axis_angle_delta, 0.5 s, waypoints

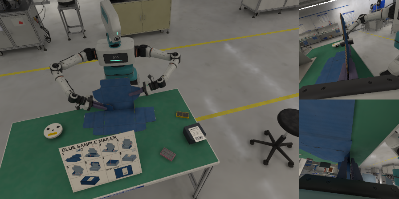R 500 -106 37, 0 85 -53, -100 -1 0, 14. L 481 105 148, 5 -95 -32, -99 -1 -12, 3. Base. Camera 1542 168 1182, -69 6 -72, 10 100 -1

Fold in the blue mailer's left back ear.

right position: 0.1 -0.1 -0.1; rotation: 0.24 0.85 0.46 0.4; gripper: 0.0
left position: 0.0 -0.2 -1.4; rotation: 0.86 0.48 -0.17 1.3; gripper: 0.0
base: 0.0 0.0 0.0
